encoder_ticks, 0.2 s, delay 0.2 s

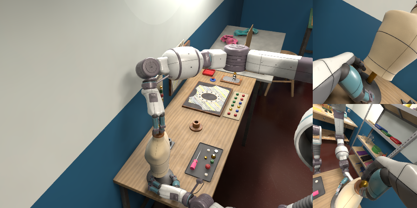R joints 100 3 -79 67 116 -84 -70, 649 247 1137, 0 1 -100, -68 73 1, 24, tips 22 35 154, 34 80 155, 9 78 155. L joints -1 15 0 107 -8 -13 93, 622 264 811, 74 -56 -37, -64 -75 -14, 80, tips 24 -9 154, 30 -108 155, 7 -110 155. Torso joints 531. Base. Camera 127 926 1919, 48 -63 -61, -81 -59 -4
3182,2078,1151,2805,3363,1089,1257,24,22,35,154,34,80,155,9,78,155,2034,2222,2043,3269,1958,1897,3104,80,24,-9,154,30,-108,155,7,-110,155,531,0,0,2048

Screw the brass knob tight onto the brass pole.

3182,2088,1151,2823,3355,1111,1296,7,22,47,150,33,73,153,9,75,152,2035,2223,2041,3267,1960,1892,3105,79,21,-9,154,30,-108,155,6,-108,154,530,0,0,2048
